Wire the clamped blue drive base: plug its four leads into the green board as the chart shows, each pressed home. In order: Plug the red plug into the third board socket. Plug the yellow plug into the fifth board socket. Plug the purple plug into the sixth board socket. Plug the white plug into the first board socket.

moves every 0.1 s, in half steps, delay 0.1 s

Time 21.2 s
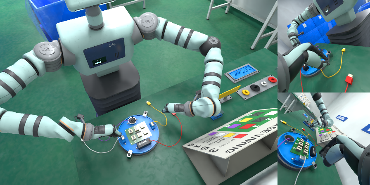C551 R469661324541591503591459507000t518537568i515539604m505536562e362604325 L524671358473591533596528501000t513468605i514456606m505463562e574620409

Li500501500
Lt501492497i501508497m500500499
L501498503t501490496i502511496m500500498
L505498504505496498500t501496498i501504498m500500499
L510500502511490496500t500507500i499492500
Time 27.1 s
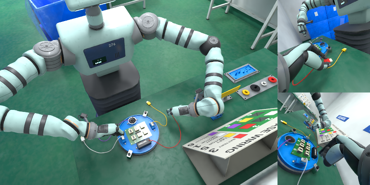C551 R471663326541591503591459507000t518537568i515539604m505536562e369597323 L526674358469587539595524522006t514474604i513450606m506462553e574622412

L454462477451540515500t501489497i502512496
L452466476449538514500t501487496i502514495
Re501510498 L448476474449538516500t502486495i503515494
L445486471450538517500t501484495i503516493
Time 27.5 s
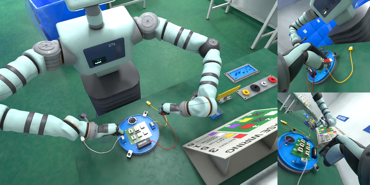C551 R471663326541591503591459507000t518537568i515539604m505536562e370596323 L515667352467593513592535481005t514474604i513451606m506462553e571622406

Re499514497 L444494468451538515500i503517493
L444498468449538514500t501483494
Re498514499 L442498467449538514500
R502498505 L442500467449538514500
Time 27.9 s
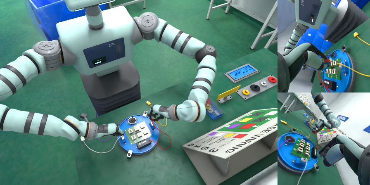C551 R471663326541591503591459507000t518537568i515539604m505536562e370596323 L504666344457590493578532446005t514474604i513451606m506462553e567625399

Re499514497 L442502467449538514500t501485495i503515494
L444502468452538513500t501484494i503516493
Re496514498 L453506472457532511500
L463514479465524510500
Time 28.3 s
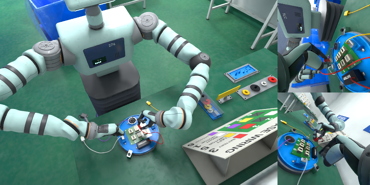C551 R471664326541591503591459507000t518537568i515539604m505536562e370596323 L489667335441577474551511415005t514474604i514451606m506462553e557628388

L475522487477516507500t501484495
Re496514498 L489528495489508504500t500489497i502512496
L497526501496502500500t500493499i501508498
L498520504t500492498
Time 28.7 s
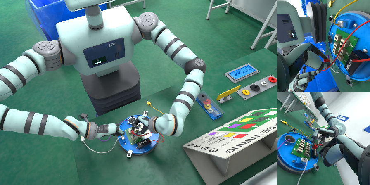C551 R471663326541591503591459507000t518537568i515539604m505536562e369596323 L485672332434570471541501409005t514474604i513451605m506462553e553631386

L500514504t500492498i502509497
L501506503t500491498i502510497
L502502501
hold
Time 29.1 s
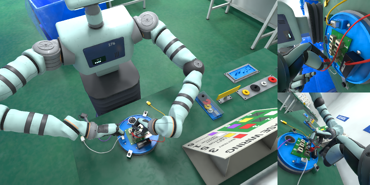C551 R471664326541591503591459507000t518537568i515539604m505536562e370596323 L484676332435570470542500409006t513475605i514451606m506462553e553632386

hold
hold
hold
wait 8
R511502514e533478491 L500498504503498503500
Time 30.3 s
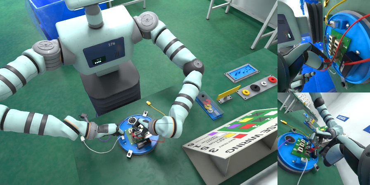C551 R471664326541591503591459507000t518537568i515539604m505536562e370596323 L485676332435570470542500409006t513475605i514451606m506462553e553632387

R524508520e558464485 L500502504504498506500
R537516526e574476483 L502504505504498506500
R542522528 L501502503
R534526522 L498502504
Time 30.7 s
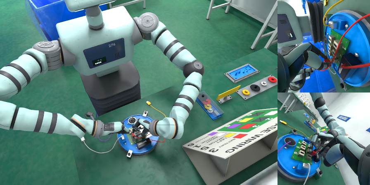C551 R479668330541591503591459507000t518537568i515539604m505536562e384590319 L485677332433568471543504410006t513475605i514451606m506462553e553634387

R520528514e532530488 L498504504
R512520508e510532492 L499500502
R507512503e502526495
R503508503e497520497 L499498502
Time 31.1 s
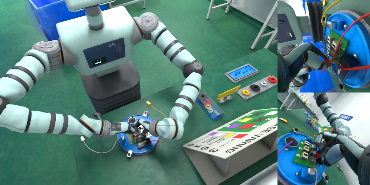C551 R482673332541591503591459507000t518537568i515539604m505536562e388595318 L485677332433568471543504410006t513475605i514451606m506462553e553634387

R500508504
R499508502 L498500504
R497508501
R498510499i500501500 L497500501
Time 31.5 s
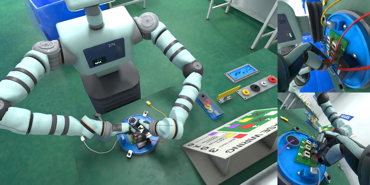C551 R482675332541591503591459507000t518537568i515540604m505536562e388597317 L485678332433568471543504410006t513475605i514451606m506462553e553635387

R498512499i500501500 L497502501
R498514499i499502501 L497502501t501489497i501510496
R498518499 L498502499t501490498i501510497
R499518497 L498502499t501489497
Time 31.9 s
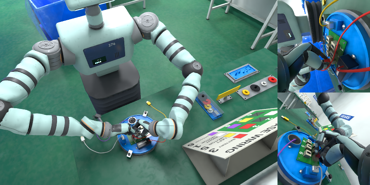C551 R482676332541591503591459507000t518537568i514541605m505536562e387600317 L484679332433568471543504410006t514475605i514452606m506462553e552635387

R499516497 L497500501t500487496i501512496
R498516499 Lt500485496i502514495
Lt500483495i502515494
R501516498501500503500 Lt501481494i503516493
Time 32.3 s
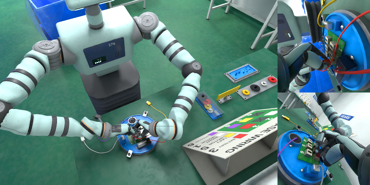C551 R481677332542591503591458507000t518537568i514543605m505536562e387601317 L484680333433568471543504410006t513476605i513453606m506462553e552636387

Lt501480494i503517493
Ri500498500 Lt501480493
hold
R501512498i500497499 L498498499t500485496i499511495m500501502
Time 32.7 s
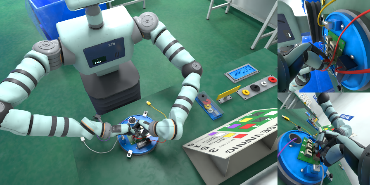C551 R481677332542591503591458507000t518537568i514543606m505536562e387601317 L484679332433568471543504410006t514476605i517453606m506462553e552636387

R501508498 Lt499495498i497500498m500502506
R501506498i500497499 L500498500t499502499i497491499m500501506
R501504498i500497499 Lt499503500i498489500m500500505
Ri500496499 L503492503t499503500i498490500m500500505
